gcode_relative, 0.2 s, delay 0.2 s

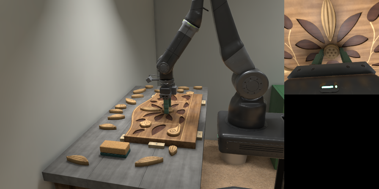R 403 -40 840, 0 0 -100, -1 -100 0, 53. Base. Camera 213 954 1259, 29 -90 -32, -96 -28 -7

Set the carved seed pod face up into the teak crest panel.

G91 G1 X0.1 Y-0.4 Z0.3 A0.0 B0.0 C0.0 S67.8
